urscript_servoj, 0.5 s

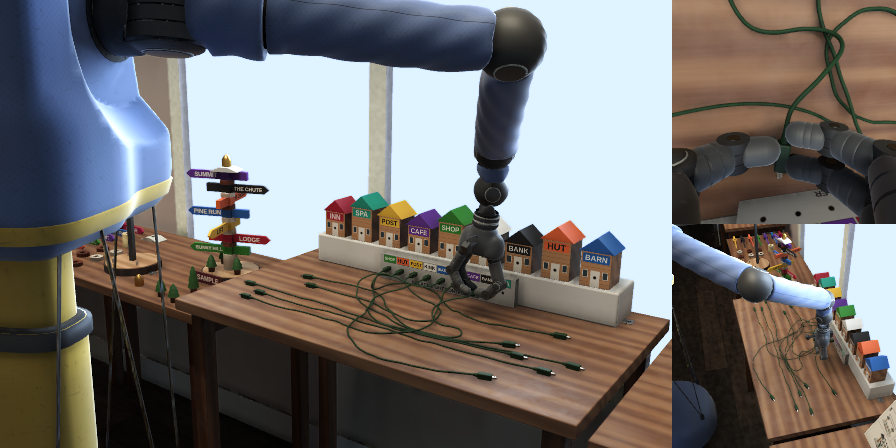R joints 79 75 -112 86 -51 4 40, 640 -702 55, 9 11 -99, 46 88 14, 4, tips 0 -15 158, 15 10 160, -15 13 160. Torso joints 886. Base. Camera -1039 -843 649, 93 27 -25, 28 -96 0
servoj([1.3850, 1.3052, -1.9560, 1.5022, -0.8903, 0.0745, 0.6929])
rq_move(249)
set_thumb([0.000, -0.015, 0.158])
set_index([0.015, 0.010, 0.160])
set_middle([-0.015, 0.013, 0.160])
set_torso([0.886])
set_base([0.000, 0.000, 0.0000])

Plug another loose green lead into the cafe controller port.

servoj([1.3545, 1.1648, -1.9412, 1.3597, -0.8830, 0.1609, 0.5434])
rq_move(255)
set_thumb([0.000, 0.001, 0.148])
set_index([0.015, -0.002, 0.152])
set_middle([-0.015, -0.002, 0.152])
set_base([0.000, 0.000, -0.0010])
